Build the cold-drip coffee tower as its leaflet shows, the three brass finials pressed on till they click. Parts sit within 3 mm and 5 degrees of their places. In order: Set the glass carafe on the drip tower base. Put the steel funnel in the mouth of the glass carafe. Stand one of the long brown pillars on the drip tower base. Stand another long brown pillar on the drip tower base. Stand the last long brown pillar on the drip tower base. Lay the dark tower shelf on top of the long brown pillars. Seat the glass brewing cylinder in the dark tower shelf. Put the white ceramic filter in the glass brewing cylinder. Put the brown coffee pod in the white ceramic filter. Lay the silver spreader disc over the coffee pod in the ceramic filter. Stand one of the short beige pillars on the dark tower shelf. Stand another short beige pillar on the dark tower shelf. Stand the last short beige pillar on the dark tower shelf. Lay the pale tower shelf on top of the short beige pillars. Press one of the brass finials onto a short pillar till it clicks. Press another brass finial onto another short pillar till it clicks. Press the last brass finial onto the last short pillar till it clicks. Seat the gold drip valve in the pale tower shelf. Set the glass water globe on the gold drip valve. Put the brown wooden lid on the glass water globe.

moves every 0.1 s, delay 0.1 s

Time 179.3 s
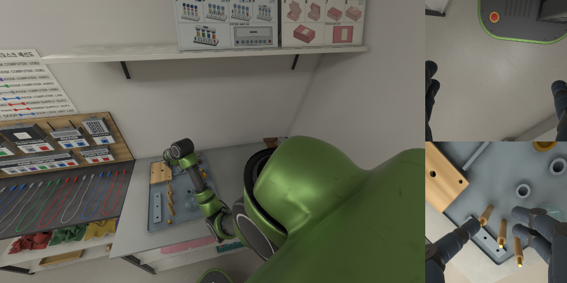C541 R448657369494599514593511466036t500473646i512526647m488526647e510656302 L457719195491599509572513431126t500575645i512426647m488426647e507630146 E453541

R470531489501495501500
R484533493
R493528496
R499518499
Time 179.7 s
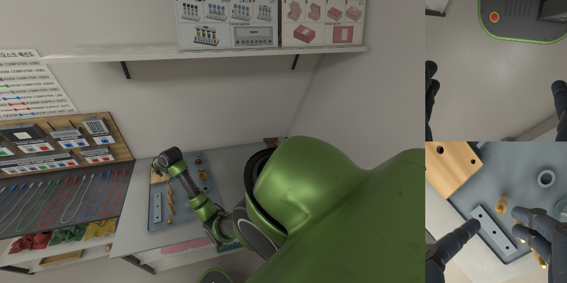C541 R434667366493599515595511472036t500473646i512526647m488526647e508657299 L455718195491599509572512432126t500575645i512426647m488426647e506629147 E453541

hold
hold
hold
hold
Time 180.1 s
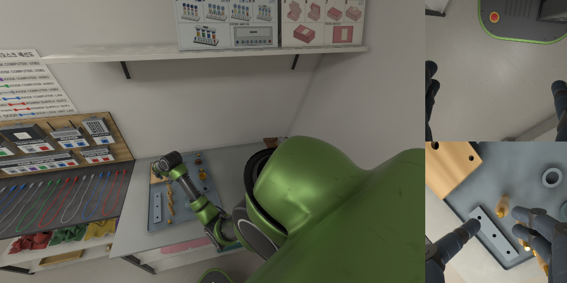C541 R438670366492599515595512471036t500473646i512526647m488526647e512657297 L457719195491599509572513431126t500575645i512426647m488426647e507630146 E453541

hold
hold
R502500499
hold
hold
R501499500
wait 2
